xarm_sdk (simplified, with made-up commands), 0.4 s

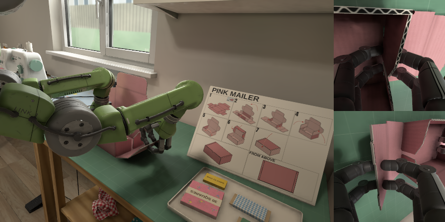R 464 -166 71, -1 54 -84, -1 84 54, 0, tips 18 -20 130, 18 -5 127, -18 -5 127, -18 -20 129. L 459 135 15, 6 23 -97, -2 97 23, 0, tips 18 -2 138, 18 -16 140, -18 -17 142, -18 0 135. Base. Camera 8 -584 417, 75 57 -33, 63 -77 9
right.set_servo_cartesian([463.7, -166.3, 71.2, 147.5, -0.3, -178.9])
right.set_gripper_position(0)
right.move_thumb(17.9, -20.4, 130.2)
right.move_index(18.4, -4.8, 126.7)
right.move_middle(-18.4, -5.1, 126.6)
right.move_ring(-18.4, -20.5, 129.4)
left.set_servo_cartesian([459.4, 134.8, 15.0, 166.9, 3.7, -179.9])
left.set_gripper_position(0)
left.move_thumb(18.2, -1.6, 138.0)
left.move_index(18.4, -16.1, 140.3)
left.move_middle(-18.4, -17.0, 142.2)
left.move_ring(-18.4, -0.4, 134.8)
base.move(0.0, 0.0, 0.0)

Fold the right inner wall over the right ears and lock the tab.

right.set_servo_cartesian([463.3, -163.8, 73.8, 149.7, -0.1, -179.0])
right.move_thumb(18.1, -13.9, 126.8)
right.move_index(18.4, -12.4, 121.5)
right.move_middle(-18.4, -12.7, 121.5)
right.move_ring(-18.4, -8.3, 124.2)
left.set_servo_cartesian([453.3, 136.4, -0.4, 165.7, 2.9, -180.0])
left.move_thumb(18.2, -11.3, 129.9)
left.move_index(18.4, -11.2, 140.5)
left.move_middle(-18.4, -14.2, 143.4)
left.move_ring(-18.4, -7.2, 129.7)
